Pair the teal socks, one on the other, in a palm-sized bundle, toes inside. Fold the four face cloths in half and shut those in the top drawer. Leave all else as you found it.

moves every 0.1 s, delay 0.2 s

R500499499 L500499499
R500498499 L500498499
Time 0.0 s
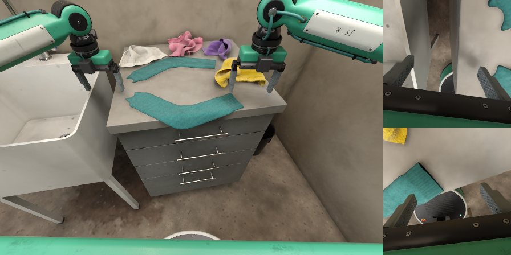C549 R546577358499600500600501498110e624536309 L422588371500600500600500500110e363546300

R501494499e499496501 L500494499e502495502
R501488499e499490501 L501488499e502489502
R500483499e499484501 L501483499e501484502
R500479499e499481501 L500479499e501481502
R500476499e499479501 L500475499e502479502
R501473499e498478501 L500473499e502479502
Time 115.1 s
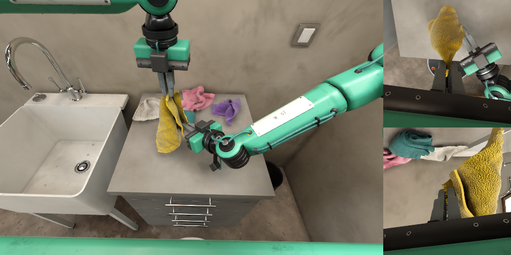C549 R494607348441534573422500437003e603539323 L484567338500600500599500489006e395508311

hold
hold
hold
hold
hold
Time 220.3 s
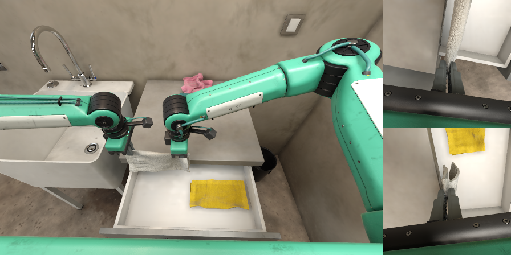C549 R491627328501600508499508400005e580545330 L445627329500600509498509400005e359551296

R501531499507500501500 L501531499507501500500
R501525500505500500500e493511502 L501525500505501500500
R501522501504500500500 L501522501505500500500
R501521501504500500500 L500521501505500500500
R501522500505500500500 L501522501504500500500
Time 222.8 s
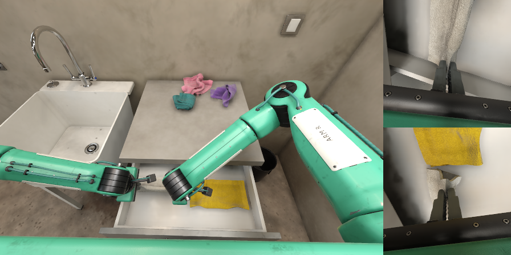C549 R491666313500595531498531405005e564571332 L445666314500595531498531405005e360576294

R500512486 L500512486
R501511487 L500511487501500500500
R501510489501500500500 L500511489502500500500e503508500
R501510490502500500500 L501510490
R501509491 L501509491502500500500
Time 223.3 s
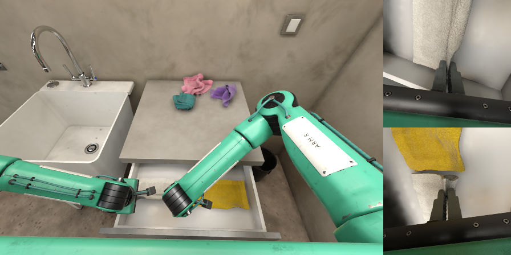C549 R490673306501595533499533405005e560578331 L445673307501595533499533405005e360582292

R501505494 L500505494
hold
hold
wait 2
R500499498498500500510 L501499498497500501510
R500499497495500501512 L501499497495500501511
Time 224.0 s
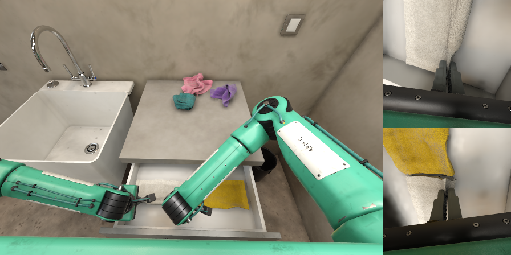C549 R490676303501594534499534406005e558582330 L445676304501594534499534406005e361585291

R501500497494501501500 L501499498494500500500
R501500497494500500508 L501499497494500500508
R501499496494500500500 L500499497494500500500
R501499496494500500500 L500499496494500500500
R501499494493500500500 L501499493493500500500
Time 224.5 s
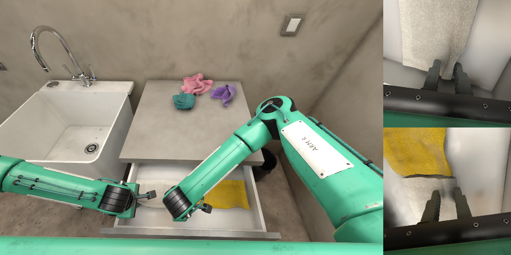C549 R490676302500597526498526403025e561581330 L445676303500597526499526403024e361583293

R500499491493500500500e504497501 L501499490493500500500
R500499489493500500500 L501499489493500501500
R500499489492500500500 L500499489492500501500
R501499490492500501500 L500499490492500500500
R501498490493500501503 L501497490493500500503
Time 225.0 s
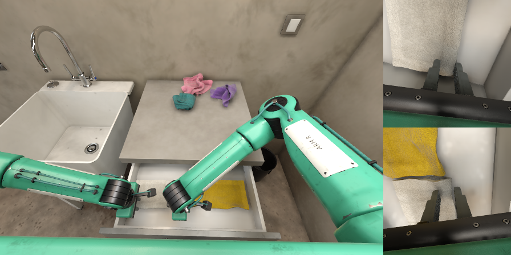C549 R490676299500599515498515401025e563581330 L445676300501599515499515401024e361581294

R501491492495500500500 L501490492494500500500
R501482495497500500503 L500482495496500500505
R501478497498500500500 L500478497498500500500e497485501
R501476498498500500500 L501476498498500501503
R501471505 L501471504
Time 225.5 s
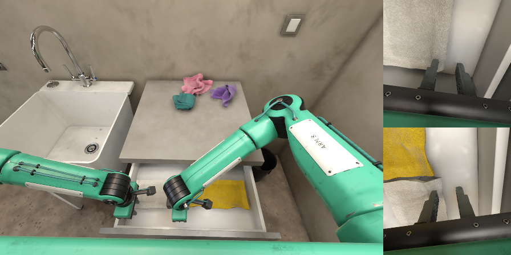C549 R490672295500600502498502400031e566580330 L444672295500600502499502400030e360578294

R501466512499500500505e509473504 L501466511
R501464515e508471503 L501463515
R501463515e509472502 L501463516500501500505
R502463515 L501463515
R502463516500500500505 L502462515500500500500
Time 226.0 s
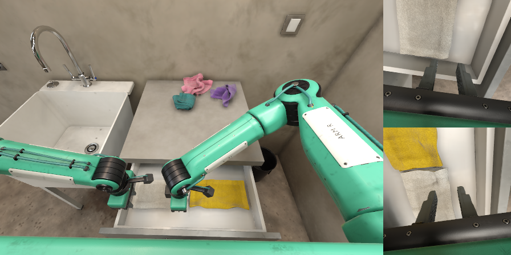C549 R490656299500600500498500400036e570568332 L444656299500600500499500400033e358568294

R501463516 L502463515
R501466515 L501465514
R501479508 L501478508
R501492502 L501492502500500500503
hold
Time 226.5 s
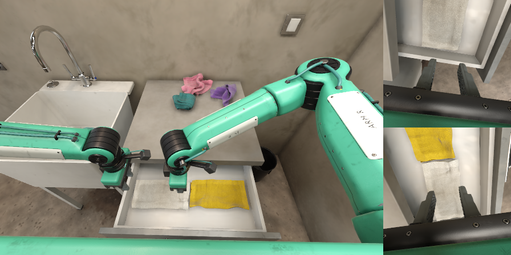C549 R490638307499600500498500400041e576554332 L445638307500600500498500400038e357557292

hold
hold
hold
R518495506 L501497505e501495502
R536490513 L501494511
R545488516 L502492514
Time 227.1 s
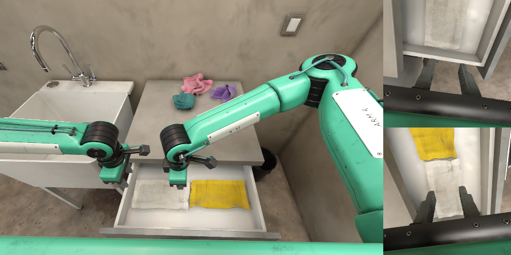C549 R491634308500600500498500400041e576553332 L445634309500600500498500400041e357556292

R544489515e546486485 L502492513
R542488515e544487483 L501493513
R541488515 L500493513
R543488515 L500493513
R543489516 L501493513
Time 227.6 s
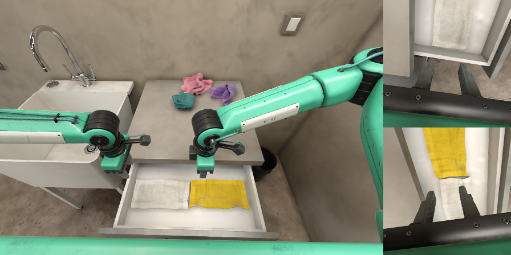C549 R511629316499600500498500400041e600547325 L444631316500600500498500400041e357553294

R543488516 L501492513
R542488515 L501492513
R542488515e534493472 L501493513
R542488516 L500493514
R542488516 L500493513
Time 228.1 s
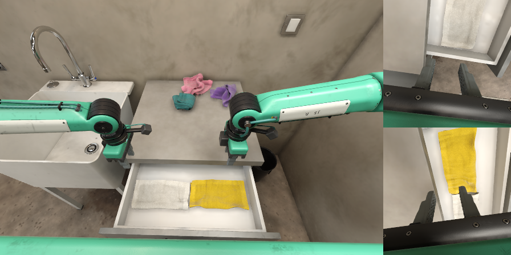C549 R534623325499600499498499400041e623544311 L444628324500600500498500400041e359552295

R539489515 L500493512
R524493509 L500495507
R508497502 L500498502
hold
hold
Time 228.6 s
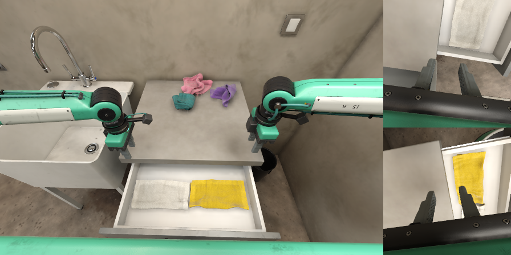C549 R554618333499600499498499400041e637543297 L444625330500600500498500400041e359550297

hold
hold
hold
R499499499
hold
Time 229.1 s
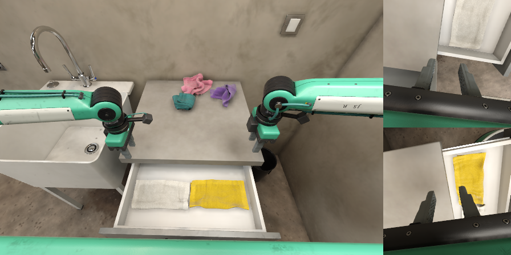C549 R554617333499600500498500400041e638543297 L444625330500600500498500400041e360550297

hold
hold
B503500500
B512500500
B525500500
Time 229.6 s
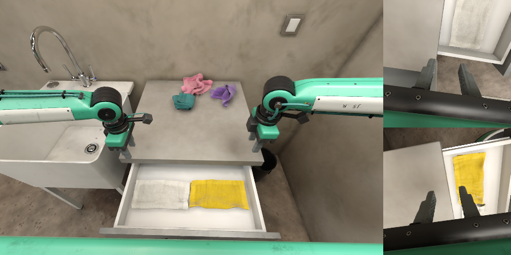C549 R554617333499600500498500400041e638543298 L444625330500600500498500400041e360550297

B537500500
B545500500
B549500500
B547500500
B540500500
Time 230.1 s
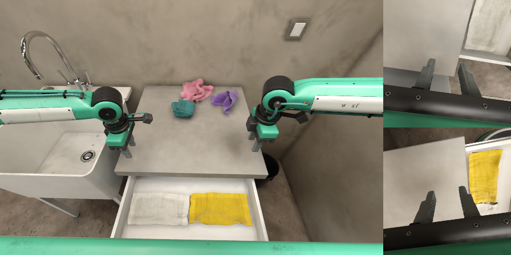C549 R554618334499600500498500400041e637543298 L444625331500600500498500400041e360551298

B530500500
B519500500
hold
hold
hold
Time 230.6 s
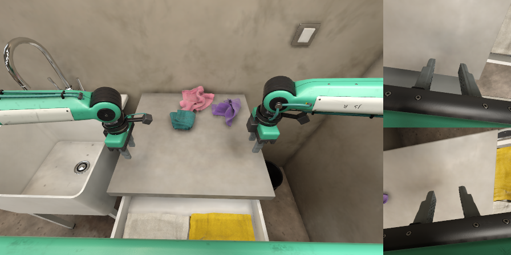C549 R554617332499600499498499400041e638543296 L444625329500600500498500400041e360550295

hold
hold
hold
hold
hold
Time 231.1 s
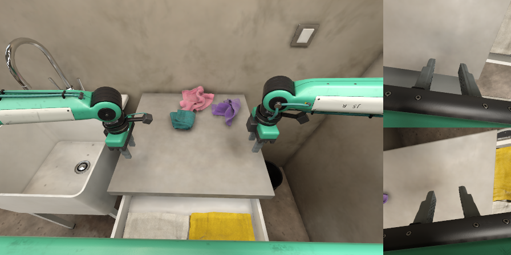C549 R554617333499600500498499400041e638543297 L444625330500600500498500400041e360550297

hold
hold
R507499498500495500500 L516498507501494499503
R513498496500490500500 L531496514502487499504
R517497496500489500500 L538495516502484499500
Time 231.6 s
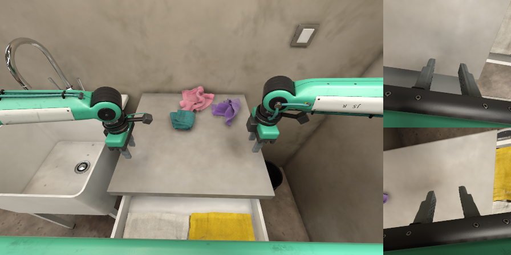C549 R554617333499600500499500400041e638543298 L445625331500600500499500400041e360550297

R517497496500489500500 L538495516502485499503
R515497495500488500500 L537496516502485498500e532496527
R514497495501488500500 L536496516502484498500e532497525
R515497496501489500500 L536495516502484498500e532499523
R516497496500489499500 L536495516502485498505
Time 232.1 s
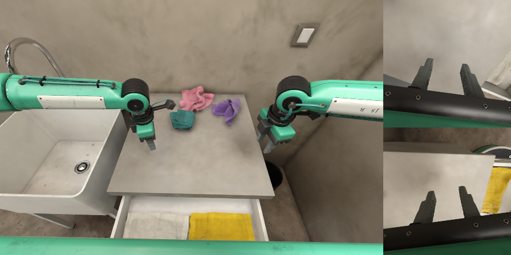C549 R563616331499600500521500402041e643544290 L465623340502600504528503404048e374549311

R515498496500488499500 L536495516502485498500
R514497496500488500500 L536496516502485498500
R515497495500489500500 L536496516503485498500
R514497496500489500500 L536496516503485498500
R512497498500489500500e505498491 L535500517502485498500e537501514
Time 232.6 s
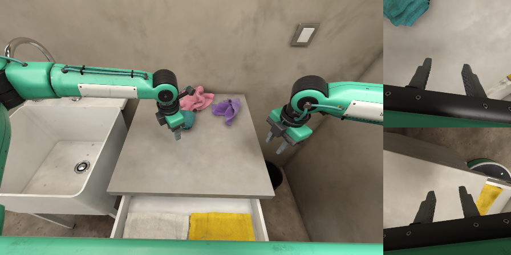C549 R571615330500600500541500409041e648545282 L485620349504600508554504416053e392549323

R510497500500490499500 L534505519501486498503e536503513
R509497501500490499500 L534507520501487497500
R508498501500490500500 L534508521502487497500
R508497500500491500500 L534507520502486497500
R509497500500491500500 L534507519502486497500
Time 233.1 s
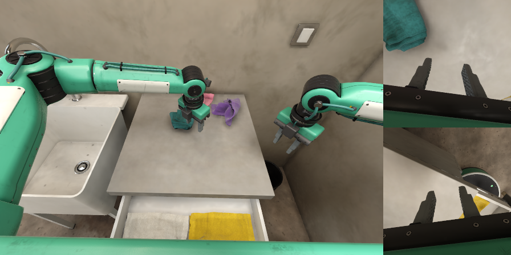C549 R577614330500600500559500419041e651545276 L504622360505599511575504434053e411551330

R509497500500490500500 L534507520502487497500e536508505
R509498500500490500500 L534507520502487497500e539507504
R509498501500490500500 L533507520502486497500
R509497501500490499500 L533507520501486497500
R508497500500490499500 L534507520501487496500
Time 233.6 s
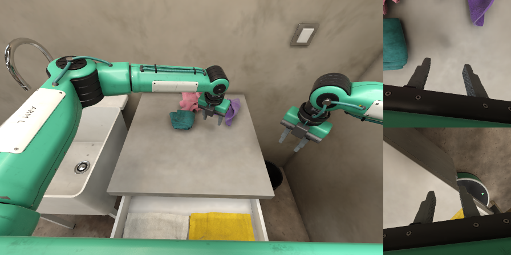C549 R582613330500600500571500430041e653547272 L521627371506599514588502453056e430555334

R508497500500490500500 L534507520502487496500
R509497500500491500500 L534507520502486497500
R509497500500491500500 L532506518502487498500e545508491
R505498500 L519503511502493498500
R500499500501498500500 L505500503501498499500
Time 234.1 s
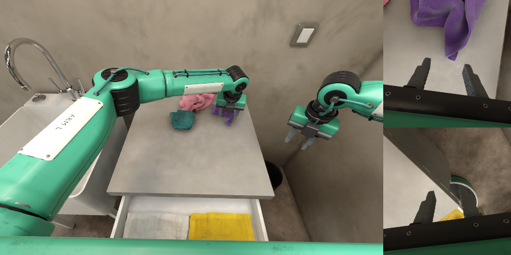C549 R588613331500600500584500446041e655548268 L542632383507598518598497480056e452562333

hold
R498498499
hold
L500499499
L500502499499500500497
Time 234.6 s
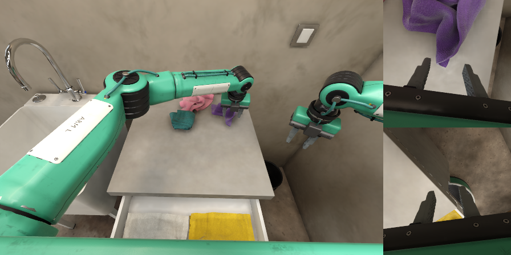C549 R589613331500600501586500449041e655548267 L545633385507598519599496484056e459563331

L499509498497500501500
L498514496495500503500
L498515496494500503500
L499514496495500503500
L499515496495500503500
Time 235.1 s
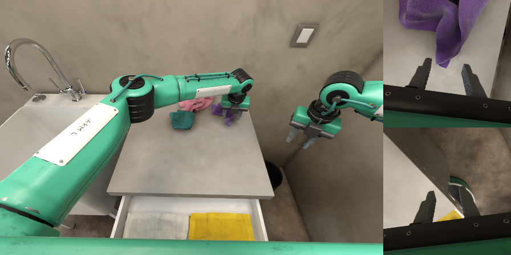C549 R589613331500600501586500449041e655548267 L545637384505599514599498484053e462566330

L499513496496500502497
L498511498
L499509499
L499508499
L499506498
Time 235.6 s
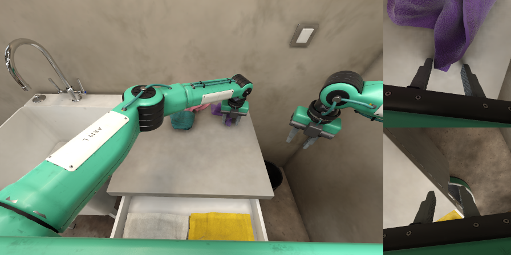C549 R589613331500600501586500449041e655548267 L544645384501600507599500484050e468571328

hold
L499500499
hold
hold
L499499499500500500493
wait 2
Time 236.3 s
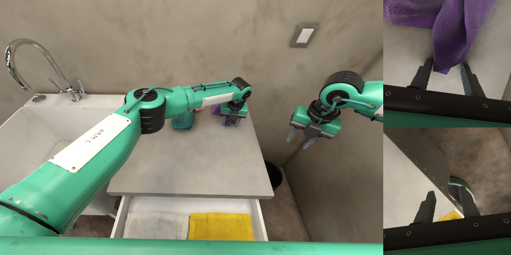C549 R589613331500600501586500449041e655548267 L545647384501600507599500484050e469573328

hold
L499499499500500500493
hold
hold
hold
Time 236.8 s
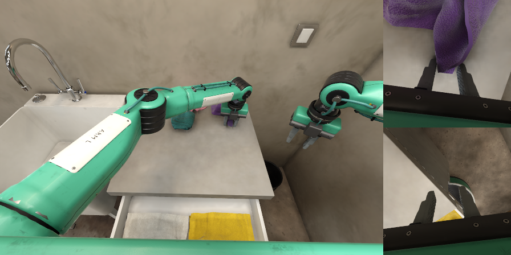C549 R589613331500600501586500449041e655548267 L545647384501600507599500484036e469573327

L500499499500500499493
hold
hold
hold
L499500499501500500493
hold
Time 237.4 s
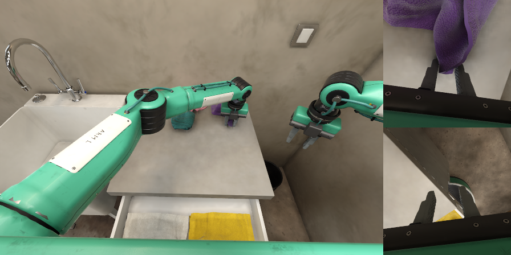C549 R589613331500600501586500449041e655548267 L545647384502600506599499484029e469573327

L500500498
hold
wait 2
L500500498500500500492
hold
hold
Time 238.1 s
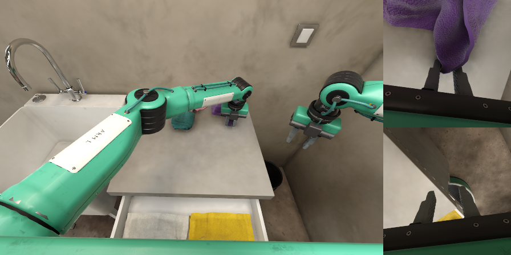C549 R589613331500600501586500449041e655548267 L545647384501600507599500484022e469573327

hold
L500500499500500499494
hold
L500500499500500500500
hold
L500500499500500500494
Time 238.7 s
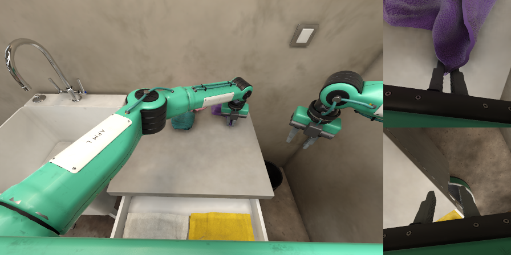C549 R589613331500600501586500449041e655548267 L545647384501600507599500484012e469573327

hold
hold
hold
hold
L500500499500500500490
hold
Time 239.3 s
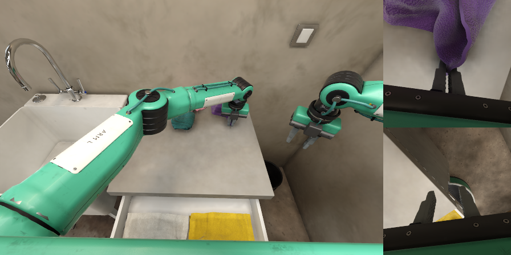C549 R589613331500600501586500449041e655548267 L546647384501600507599500484005e470573327

hold
L499500499501500499500
hold
hold
hold
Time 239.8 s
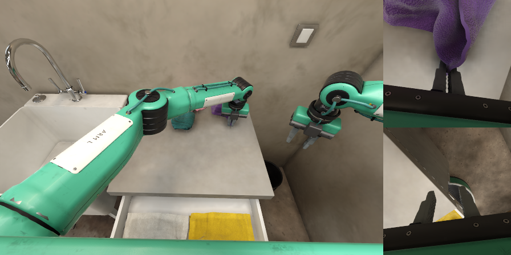C549 R589613331500600501586500449041e655548267 L546647384501600507599500484005e470573327

L499494494498500501500
L498488488496500501500
L498484486496500501500e498491502
L497484485496501501500e497491502
L495489479497502500500e489494505
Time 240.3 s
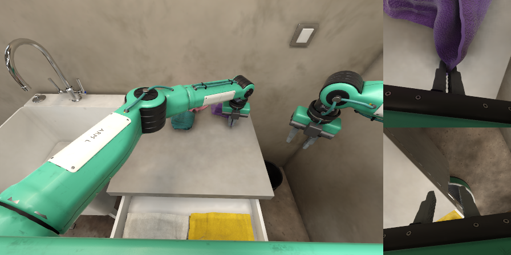C549 R589613331500600501586500449041e655548267 L545644381501600503599500485005e469572327

L494494473499502500500e482496506
L492497470499503500500e481497506
L492497470499504500500
L493497471500504500500
L493496471500503500500
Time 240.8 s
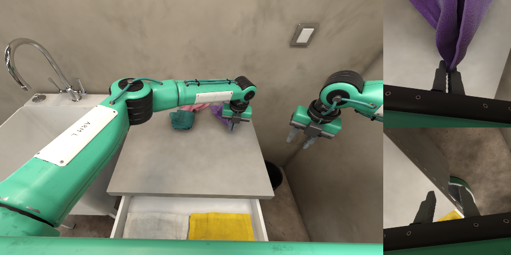C549 R589612331500600501586500449041e655548267 L543640368500600500598500481005e460568331

L493497470499503500500
L493497470499503500500
L493497471500503500500e491496502
L492497471500504500500
L485497472500507500500
